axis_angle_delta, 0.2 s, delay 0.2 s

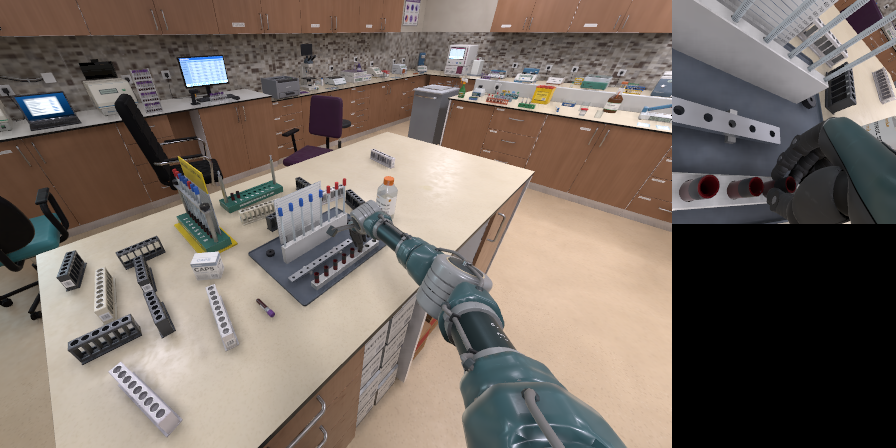R 719 -458 49, -5 -19 -98, 97 -23 -1, 6, tips 16 38 124, 21 59 124, 4 60 121, -12 68 122, -28 70 109. Base. Head -29 35. Camera 132 -47 654, 71 -39 -58, -48 -88 0

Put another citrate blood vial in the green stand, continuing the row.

position: -0.4 0.2 2.1; rotation: -0.74 -0.67 -0.09 0.1; gripper: 0.0; thumb: -0.1 1.2 -0.4; index: 0.0 -0.5 -0.2; middle: 0.1 -0.4 -0.2; ring: 0.0 0.0 0.0; little: 0.0 0.0 0.0
head: 0.1 -0.1
